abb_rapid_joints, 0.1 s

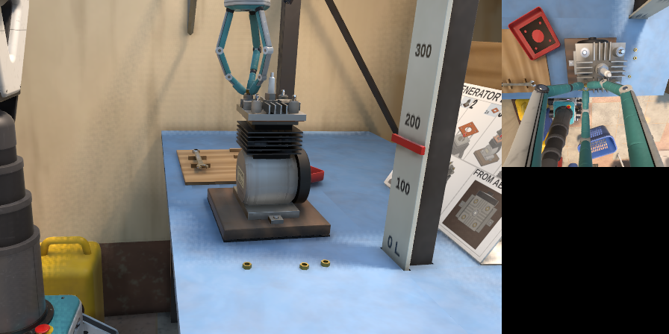R joints 104 44 -87 94 -87 99 -14, 549 -165 1012, 5 -4 -100, -43 -90 1, 8, tips 0 -10 199, 10 5 199, -9 6 199. Torso joints 309. Camera 443 -1052 1121, 13 95 -29, 99 -12 5
MoveAbsJ [103.5,43.5,-87.0,94.1,-86.5,99.1,-13.9], vmax, fine, tool0;
g_MoveTo 8.2;
Set_thumb [0.0,-10.3,198.6];
Set_index [9.9,4.7,198.7];
Set_middle [-8.6,5.7,198.7];
Set_torso [309.3];

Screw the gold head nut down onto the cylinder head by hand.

MoveAbsJ [104.3,43.7,-87.9,94.4,-86.1,98.5,25.0], vmax, fine, tool0;
g_MoveTo 0.0;
Set_thumb [0.0,-1.0,195.5];
Set_index [-3.9,-2.3,193.3];
Set_middle [4.7,-3.1,193.4];
Set_torso [307.9];
